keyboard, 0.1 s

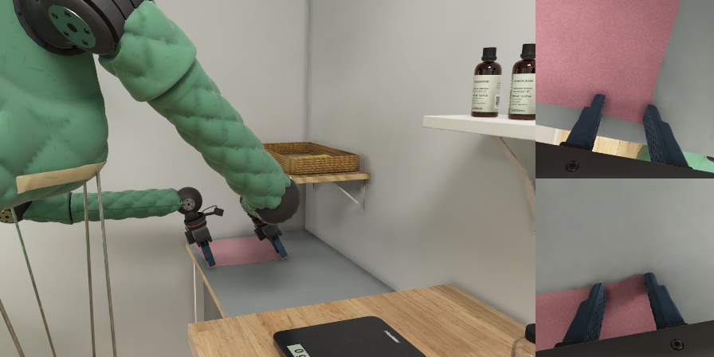R 45 543 1552, 44 88 15, 32 0 -95, 42. L -187 542 1467, 29 95 9, 32 0 -95, 42. Base. Camera 1360, 0 18 98, 100 0 0

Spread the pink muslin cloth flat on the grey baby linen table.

R> f1
